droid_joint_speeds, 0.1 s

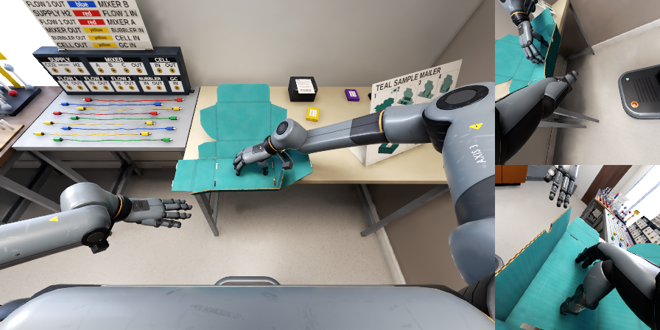R joints 80 45 -117 84 -21 23 91, 511 -15 878, 0 2 -100, 7 100 2, 84, tips 17 -4 123, 28 97 125, 6 97 125, -17 97 121. L joints -28 97 -18 141 66 -31 -13, 302 277 889, -10 15 -98, -49 86 18, 27, tips 59 -103 74, 33 -140 100, 6 -153 101, -21 -141 101. Torso joints 737. Base. Head 0 55. Camera 115 1 1481, 58 0 -82, 0 -100 0

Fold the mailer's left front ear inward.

[0.03, -0.02, -0.02, 0.01, -0.01, -0.02, 0.04, 0.28, 0.000, 0.000, 0.000, 0.000, 0.000, 0.000, 0.000, 0.006, -0.012, 0.000, 0.000, 0.000, 0.99, -0.62, -0.57, -0.37, 0.25, -0.59, -0.44, 0.72, 0.010, 0.001, 0.003, 0.000, 0.000, 0.000, 0.000, 0.000, 0.000, 0.000, 0.000, 0.000, 0.000, 0.000, 0.000, 0.00, 0.00, 0.00]
